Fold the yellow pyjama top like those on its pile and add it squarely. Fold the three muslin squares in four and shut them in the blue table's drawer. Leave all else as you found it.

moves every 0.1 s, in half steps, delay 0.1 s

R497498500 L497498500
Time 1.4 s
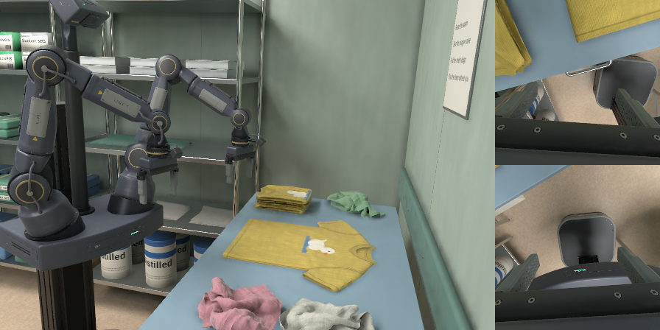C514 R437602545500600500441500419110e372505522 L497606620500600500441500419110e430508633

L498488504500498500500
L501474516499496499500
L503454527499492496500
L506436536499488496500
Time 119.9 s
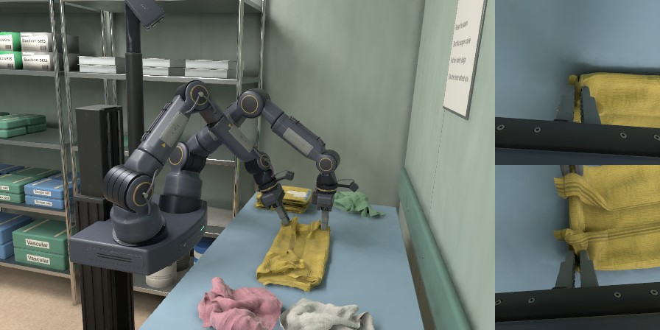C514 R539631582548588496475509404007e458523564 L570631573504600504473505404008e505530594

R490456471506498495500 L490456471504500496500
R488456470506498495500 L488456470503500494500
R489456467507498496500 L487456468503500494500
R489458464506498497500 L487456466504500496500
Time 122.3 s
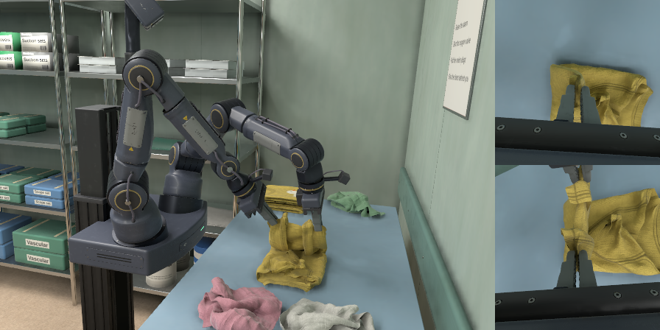C514 R524612528562575521486537408004e440508500 L555613519524595521477527407008e487540562

R487530463504498496500 L487530463503500497500
R487532466 L487530466502502496500
R484532465503500497500 L489532467502502496500
R486534467503500497500 L489534467
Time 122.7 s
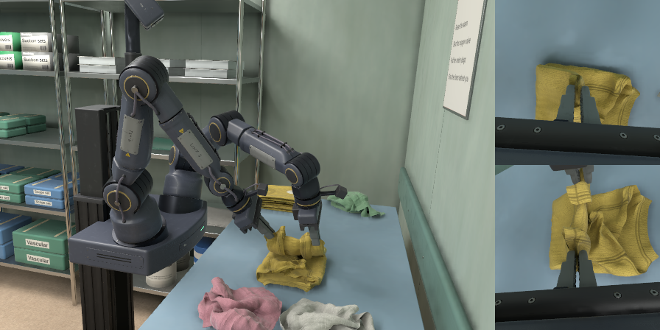C514 R522619519564573524487540409004e442512490 L552619510526594523477529407008e487548556

R489538467503500497500 L489538467500500497500
R490540468503500497500 L488538470500500497500
R487538471 L488538473502500496500
R491530478501500499500 L491530478
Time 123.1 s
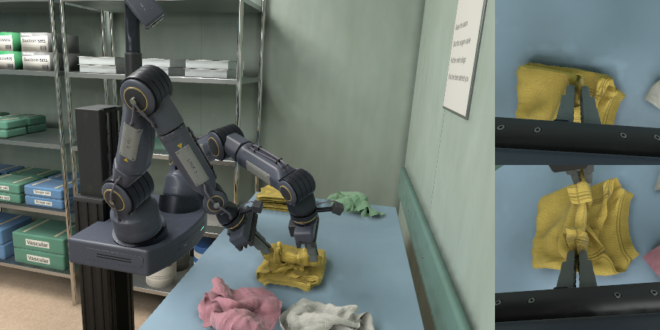C514 R519627512565572525488542410004e446517481 L550628503528593524477531408008e487559551

R493522487 L495522486
R496512493 L497512494
hold
hold
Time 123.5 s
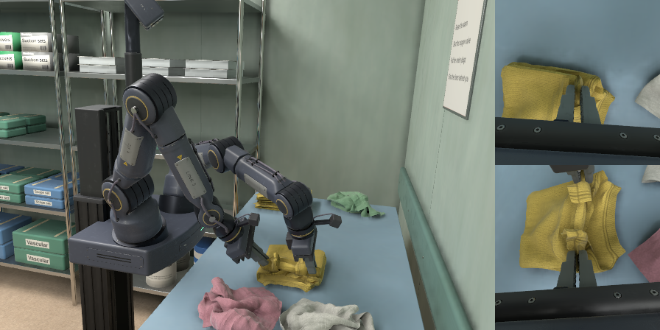C514 R518633508566571526489543411004e448521477 L549633499530592525478532408008e487566548

hold
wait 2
R500500506 L500498506
hold
R501498504
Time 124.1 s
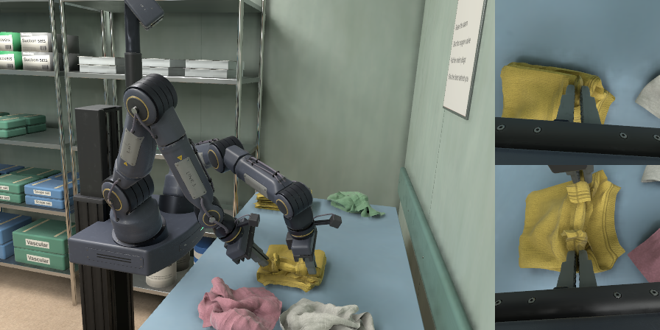C514 R518633508565571526489543410004e448521477 L549633499529592524478531408008e487566548

R500498503
R500498503501498499500
Re501500501
R496500493499500499500 L497498494497500500500
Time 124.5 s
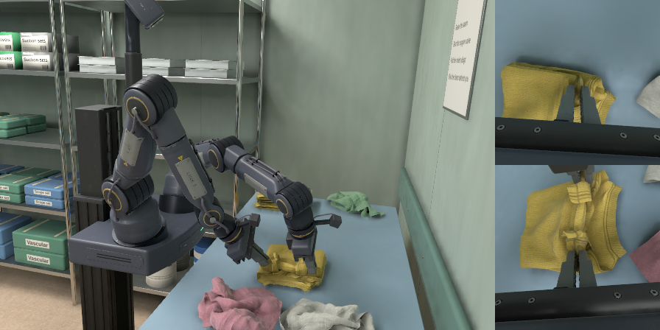C514 R519633508566571527489544411004e448521477 L549633499530592524478531408008e487566548

R494502484 L494500484492500500500
R491502478496500498500 L491502478487502501500
R491502476494500497500 L491502476487502501500
R492502486 L494500484490502501500
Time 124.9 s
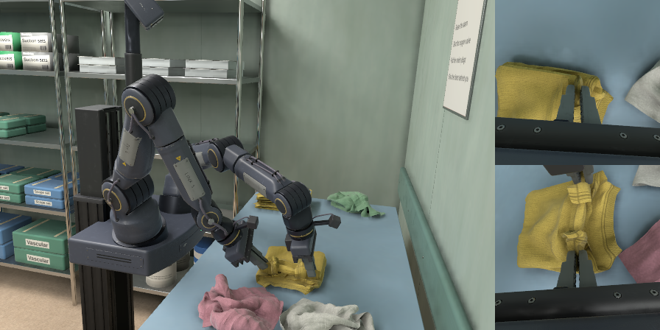C514 R517633504566570525490542410004e447521477 L548634495529594518477526406008e487566548

hold
hold
R500498503
hold
R499498501500500500524 L499500501500500500520
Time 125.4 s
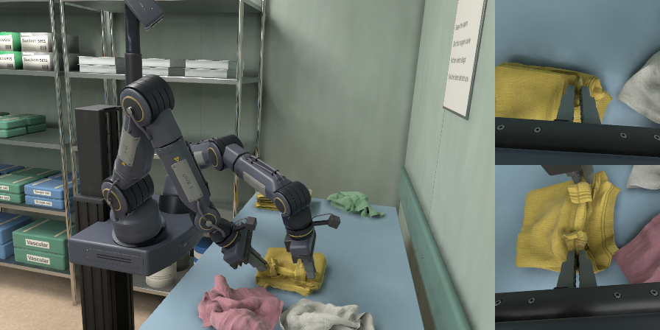C514 R517634502567570524490541409004e447521476 L548634493529594515476523406008e487565548

hold
L498498504
hold
hold
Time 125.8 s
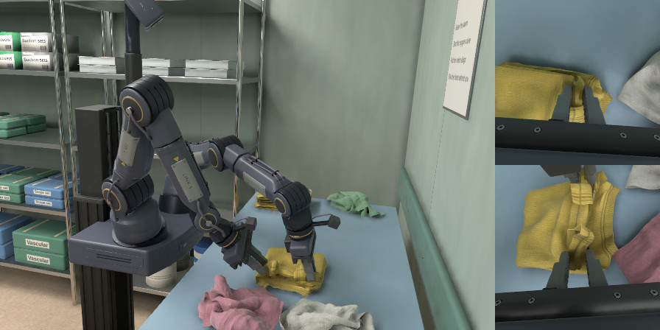C514 R517634502567570524490541409028e447521476 L548634493529594515476523406023e487565548

hold
hold
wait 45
R493484498499502501500 L496484498497500500500
R487468495494504503500 L493466495496500501503
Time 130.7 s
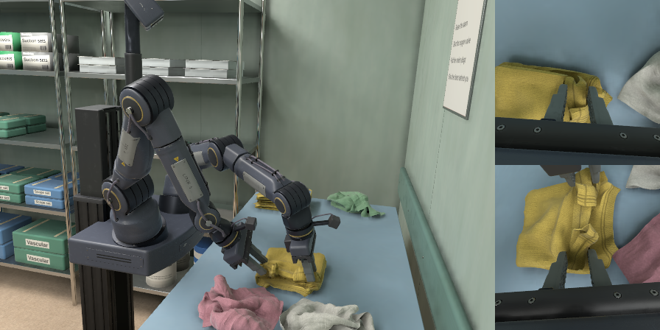C514 R517633502567570524490541409028e447521476 L548634493529594515476522406028e487565548

R483456497493504504500 L490452495494500503500
R482452501490504507504 L493448495491500505504
R486462505487504507500 L496460501490500507500
R495474513486504508500 L500474511488502508500
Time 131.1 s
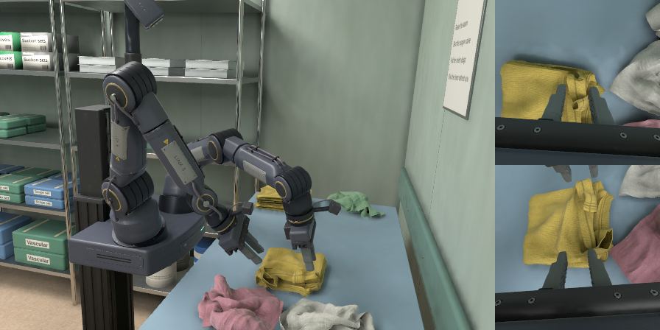C514 R513624501565574517485534407028e436515481 L547624492526596510476517404032e487560550

R501482518486504508503 L502484517488502508500
R502486523487504507500 L505486520490500507500
R505488526488504505500 L505488523491500505503
R507488526490504504500 L505488526493502507500
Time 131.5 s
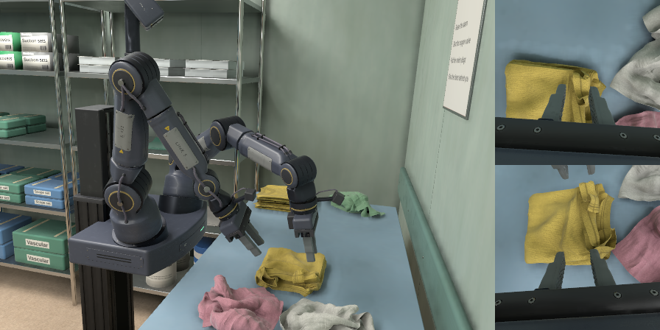C514 R514621505561579508481524405034e436509494 L547621495521598502474508404035e488551555

R509488527490502504500 L505488528491502508500
R510490532488502505500 L507490531490500507500
R513488537487504507503 L509488536490500507500
R514488542486504508500 L510488543490502507500e510462537
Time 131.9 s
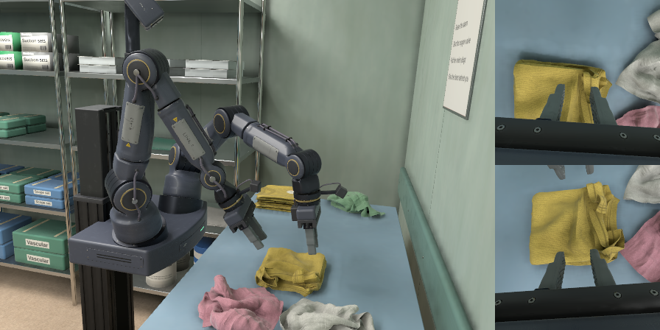C514 R516619511558582500478516404034e439506509 L549619501516599495473500404035e490543561

R517488547483506508504 L512490549487502509504e514464542
R521490552480506508500e511512642 L515490554485502511500e523464555
R522490556477506510500 L516492559484500512505e530468562
R519494553478504512500 L512494551481502512500e529474561
